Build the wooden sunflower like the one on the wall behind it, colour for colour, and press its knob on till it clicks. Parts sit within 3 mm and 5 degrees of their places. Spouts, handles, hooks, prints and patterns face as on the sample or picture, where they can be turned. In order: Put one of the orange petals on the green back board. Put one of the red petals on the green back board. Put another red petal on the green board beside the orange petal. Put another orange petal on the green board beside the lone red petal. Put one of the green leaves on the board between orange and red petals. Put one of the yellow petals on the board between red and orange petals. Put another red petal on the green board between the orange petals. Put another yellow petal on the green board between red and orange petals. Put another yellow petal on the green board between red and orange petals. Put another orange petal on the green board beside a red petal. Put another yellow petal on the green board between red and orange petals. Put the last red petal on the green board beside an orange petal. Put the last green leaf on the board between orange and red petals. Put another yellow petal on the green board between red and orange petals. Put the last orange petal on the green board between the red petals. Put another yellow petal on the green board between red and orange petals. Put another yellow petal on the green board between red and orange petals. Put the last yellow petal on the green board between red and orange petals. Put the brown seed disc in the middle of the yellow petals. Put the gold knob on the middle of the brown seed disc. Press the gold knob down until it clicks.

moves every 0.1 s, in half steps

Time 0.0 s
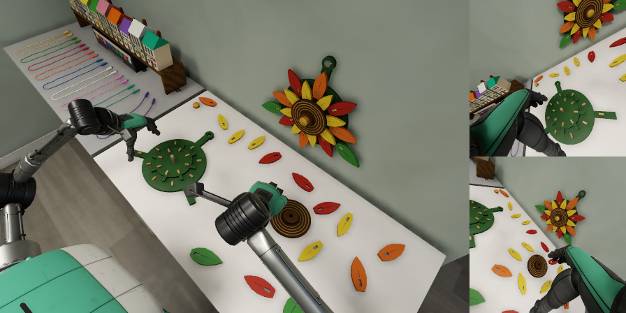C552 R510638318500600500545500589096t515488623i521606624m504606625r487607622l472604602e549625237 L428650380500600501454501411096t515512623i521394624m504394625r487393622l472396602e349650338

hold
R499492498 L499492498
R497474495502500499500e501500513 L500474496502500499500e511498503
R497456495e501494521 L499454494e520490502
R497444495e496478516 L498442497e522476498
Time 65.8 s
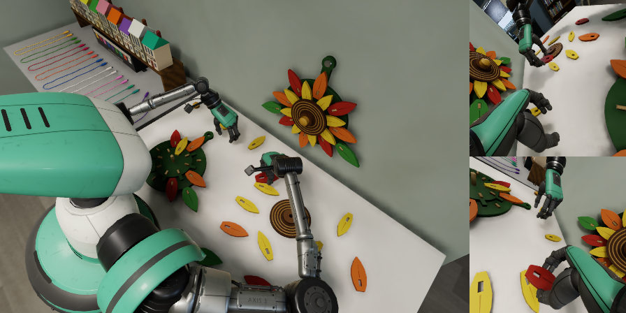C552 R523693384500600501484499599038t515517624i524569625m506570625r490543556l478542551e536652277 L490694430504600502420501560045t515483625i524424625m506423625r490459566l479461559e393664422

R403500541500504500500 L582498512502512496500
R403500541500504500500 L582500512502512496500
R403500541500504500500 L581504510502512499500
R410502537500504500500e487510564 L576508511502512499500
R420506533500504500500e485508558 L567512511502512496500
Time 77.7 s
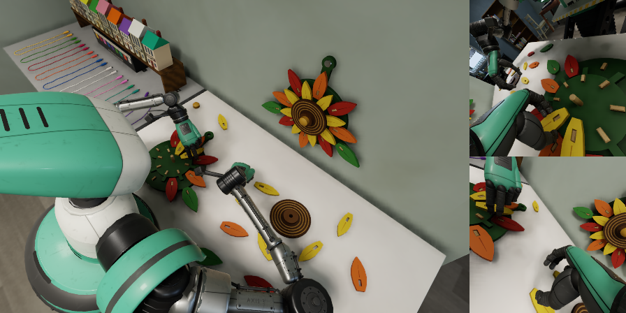C552 R499695374500600501527499596050t515514625i524579626m506580626r490541566l479539559e534656275 L453702414510599503454502589032t514479625i524433626m506432626r490457556l478458551e360661418

Rt500501500i500499500m500499500r500500501l500500501 Lt500501500i500499500m500499500
R502498499500502500500t500505500i500497500m500497500r500500499l500500499 L500500500t500501500i500498500m500498500
R506496499500510500500t500499500i500499500m500499500r500500501l500500501 L500490500t500502500i500497500m500498500
R514494496500518500500 L500476500t500503500i500497500m500497500
R529492490500528500500 L501464497500502500500t500507500i500491500m500491500r500501504l500501503
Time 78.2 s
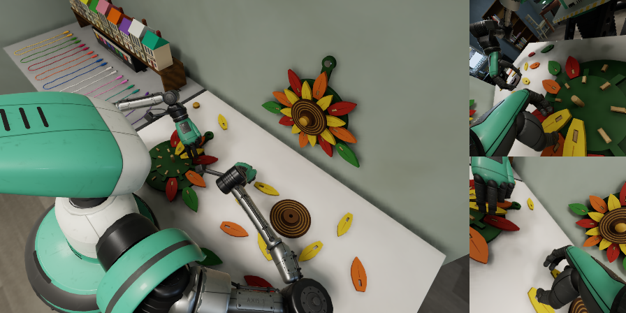C552 R500694373500600501533499594044t515517624i524576625m506577625r490541566l479539560e534656275 L453701414510599503454502589037t514481625i524430625m506429626r490457556l478458551e360661418

R546492484498536501500 L503462494500504500500i500490500m500490500
R560494480500540500500e503486482 L512468481499510503500r500502507l501502506
R571496479500540500500 L520480467499516503500l500501503
R573498478500540500500 L530490449499520503500t501500500r500499503l500500503
R575498477500540500500 L536496439499520503500r500500502l500500502
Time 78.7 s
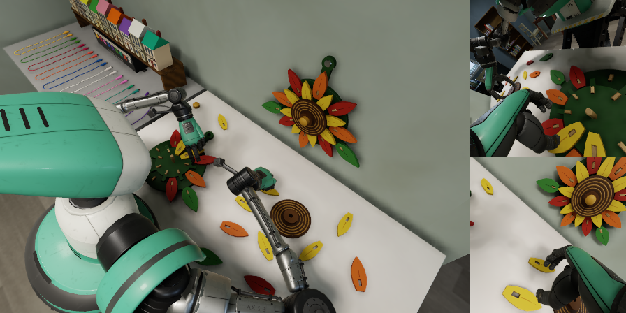C552 R518693368499600501566499575045t515517624i524576625m506577625r490541566l478539560e535654270 L458694406508600502465501594053t515487625i524420625m506419626r490459563l478460557e367663420

R572500476499540498500 L537498434498520501500r500500502
R573500478499540498500 L537500434500520500500
R573500478499540498500 L539500433501520502500r500501501l501500501e561516501
R573500478500540500500 L539500433499520503500r500501501e564514499
R572498476500540500500 L539498433498520501500
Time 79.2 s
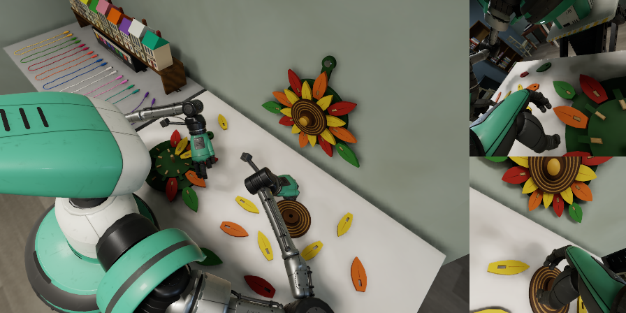C552 R537693362500600501588499547045t515517624i524576625m506577625r490541566l478539560e535653266 L468694388507600500482501598053t515487625i524420625m506419626r490460566l479460559e383668420

R572500476500540500500 L539500433498520501500l500501501
R572500476499540498500 L537500434501520502500
R573498478499540498500e503492505 L537500434501520502500
R573498478499540498500 L538500435501520502500
R573500478500540500500 L539500433498520501500
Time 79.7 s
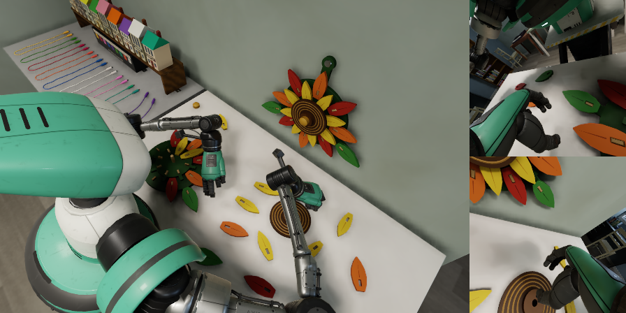C552 R556693356500600501599500512045t515517624i524576625m506577625r490541566l478539560e535651266 L478694371505600500501500600053t515487625i524420625m506419626r490460566l479461560e401671416

R571500479500540500500 L539498433498520501500
R570498477499540498500 L537500434501520502500
R572498476499538498500 L538500435501518502500
R573500478499540498500 L540500434500518500500e568488469
R573502478500540500500 L540500434500520500500e567472476
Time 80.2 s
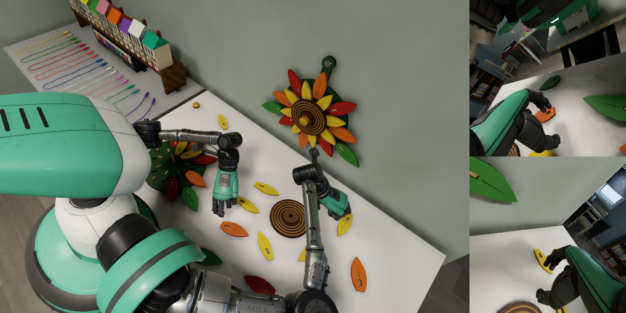C552 R575693350500600501597500476045t515517624i524576625m506577625r490541566l478539560e535652270 L488694353503600499518500598053t515487625i524420625m506419626r490460566l479461560e420671409

R570504477500540500500 L538502435501520502500e565468473
R567510479499540498500 L534510440501518502500e560480464
R559516481499538498500 L530516445500518500500
R543522486499534498500 L522520459500518500500
R527518491499530498500 L517516474500516500500
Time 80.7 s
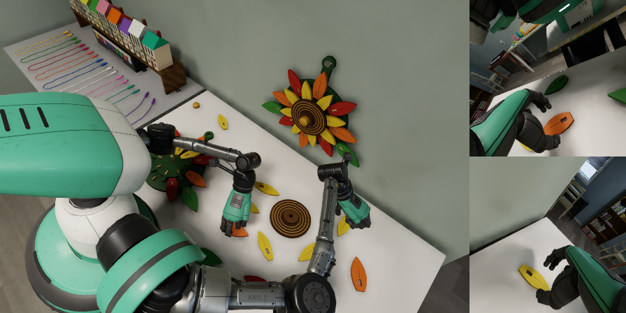C552 R590697345500600500584500445045t515517624i524576625m506577625r490541566l478539560e536653279 L496697340501600500535500594053t515487625i524420625m506419626r490460566l479461560e435666400

R514510496499518498500 L508510486
R506504499 L503502494500502500500
hold
R499500498500500500500
hold
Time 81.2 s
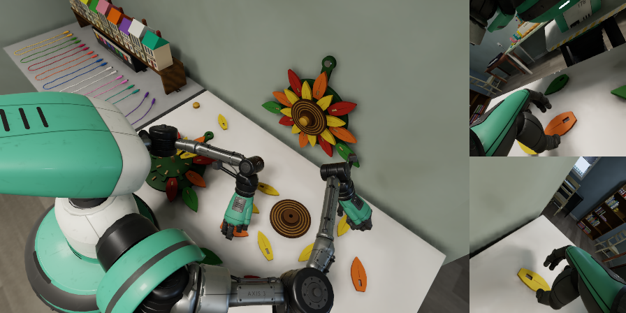C552 R591698345501600500581500441045t515517624i524576625m506577625r490541566l478539560e535654281 L497698338501600500537500593053t515487625i524420625m506419626r490460566l479461560e437666397

R500498500
hold
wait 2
R500510500 L498510501
R501522502502502499500 L498520501500502500500
R499534503e499506503 L498534501
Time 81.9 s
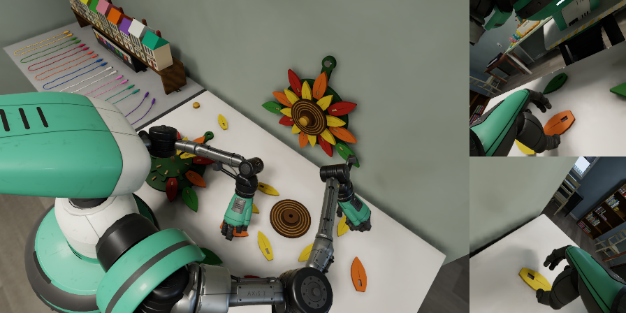C552 R591701345501600501580500440045t515517624i524576625m506577625r490541566l478539560e535654282 L497701338501600499538500593053t515487625i524420625m506419626r490460566l479461560e436667397

R499540503 L498540501
R501538502 L498536501498500501500
R500530500 L500526500
R500516500 L499516498500500500500
R500508500 L499508498
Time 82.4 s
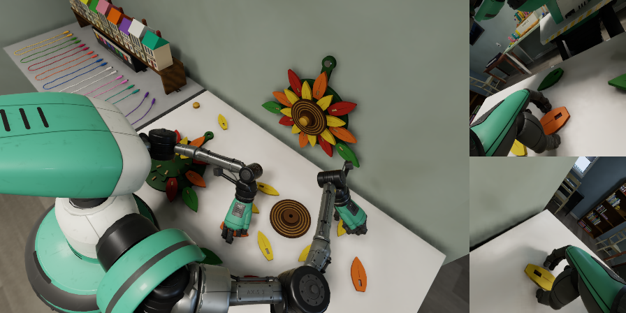C552 R592708345501600501580500440045t515517624i524576625m506577625r490541566l478539560e534656282 L496708338500600499538501593053t515488625i524420625m506419626r490460566l479461560e435670396

hold
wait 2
Rt500505500i500495500m500495500 L499508503t500494500i500506500m500506500
R498508501t500511500i500489500m500489500 Lt500489500i500511500m500512500
Ri500489500m500489500 Lt500488500i500512500m500512500
Rt500512500i500496500 Li500506500m500505500
